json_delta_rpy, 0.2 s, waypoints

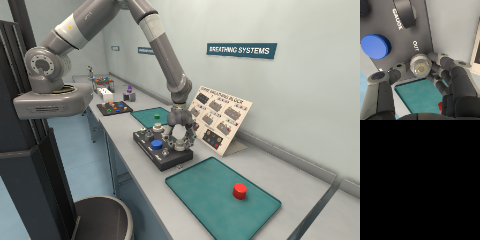R 554 -132 77, 4 1 -100, 100 3 4, 51, tips 0 -36 175, 30 26 176, 0 38 179, -30 27 176. Base. Camera 355 -786 487, 26 88 -39, 96 -27 4

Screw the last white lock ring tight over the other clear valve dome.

{"arm": {"position": {"x": 0.7, "y": 1.1, "z": -2.1}, "rotation": {"roll": -0.2, "pitch": 0.4, "yaw": -28.0}, "grip": 0.24, "thumb": {"thumb_x": 0.0, "thumb_y": 11.5, "thumb_z": -2.7}, "index": {"index_x": 0.0, "index_y": -0.2, "index_z": 0.1}, "middle": {"middle_x": 0.0, "middle_y": -15.5, "middle_z": -2.4}, "ring": {"ring_x": 0.0, "ring_y": -0.1, "ring_z": 0.0}}}
